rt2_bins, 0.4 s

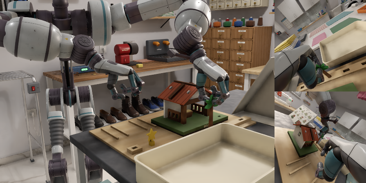R 590 217 133, 14 22 -97, 54 80 26, 14, tips 24 34 133, 26 83 135, 9 54 93. L 731 484 122, 6 2 -100, -87 -48 -6, 0, tips 24 -43 133, 27 -68 135, 9 -54 90. Camera 1518 12 396, -94 24 -24, 26 97 -3

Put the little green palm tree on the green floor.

0 128 128 128 128 128 128 224 128 128 128 128 128 128 128 128 128 128 128 139 128 128 128 255 128 127 128 128 129 128 128 128 124
